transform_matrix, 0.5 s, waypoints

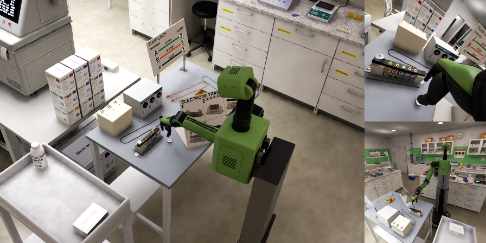R 570 -347 982, 8 -1 -100, 87 -49 8, 27, tips 14 17 125, 15 76 125, 6 43 74, -10 40 66. Base. Camera -229 1077 2586, 32 -66 -68, -88 -46 3
matrix: 0.486 0.870 0.083 0.570 0.873 -0.487 -0.010 -0.347 0.032 0.077 -0.997 0.982; gripper: 0.027; thumb: 0.014 0.017 0.125; index: 0.015 0.076 0.125; middle: 0.006 0.043 0.074; ring: -0.010 0.040 0.066
base: 0.000 0.000 0.000

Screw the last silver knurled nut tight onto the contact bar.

matrix: 0.535 0.845 -0.006 0.554 0.845 -0.535 -0.006 -0.372 -0.008 -0.002 -1.000 0.934; middle: 0.006 0.044 0.073
